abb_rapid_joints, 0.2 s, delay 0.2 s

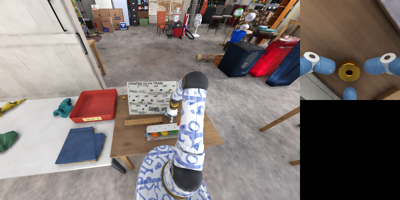R joints 15 43 3 110 -5 27 -116, 488 -95 15, 0 0 -100, -31 95 0, 42, tips 0 -29 133, 25 14 132, -25 14 133. Torso joints 595. Base. Camera 19 142 779, 68 -8 -73, -11 -99 0
MoveAbsJ [15.3,42.9,3.4,109.8,-5.0,27.1,-116.1], vmax, fine, tool0;
g_MoveTo 41.9;
Set_thumb [0.0,-29.2,132.7];
Set_index [25.0,14.2,132.4];
Set_middle [-25.1,14.3,132.6];
Set_torso [594.7];
Set_base [0.0,0.0,0.0];

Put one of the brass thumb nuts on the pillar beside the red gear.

MoveAbsJ [15.1,44.5,3.2,109.6,-5.2,25.7,-115.8], vmax, fine, tool0;
g_MoveTo 42.8;
Set_thumb [0.0,-29.8,133.0];
Set_index [25.5,14.3,132.6];
Set_middle [-25.7,14.1,132.4];
Set_base [-0.1,-0.2,0.0];
